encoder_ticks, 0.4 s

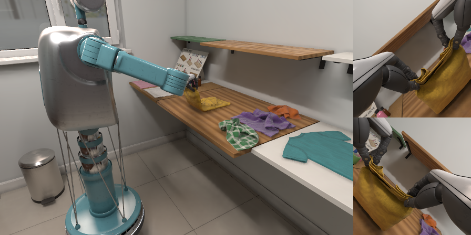R joints 72 36 -92 103 -12 -52 91, 605 -74 946, 57 18 -80, 76 24 60, 0, tips 15 38 126, 22 52 126, 4 51 127. L joints 74 34 -94 103 -11 -53 93, 604 64 945, 57 -18 -80, -77 23 -60, 0, tips 13 -38 125, 22 -49 125, 3 -50 125. Torso joints 314. Base. Camera -99 -1116 1328, 44 80 -41, 87 -50 -2
2870,2455,1001,3222,1915,1460,3088,0,15,38,126,22,52,126,4,51,127,2886,2435,980,3217,1918,1442,3106,0,13,-38,125,22,-49,125,3,-50,125,314,0,0,2048

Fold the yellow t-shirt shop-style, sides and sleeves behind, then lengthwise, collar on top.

2900,2450,997,3211,1972,1469,3067,0,21,82,102,18,26,111,5,34,117,2913,2429,980,3204,1974,1452,3079,0,21,-80,103,17,-23,111,5,-37,118,314,0,0,2048
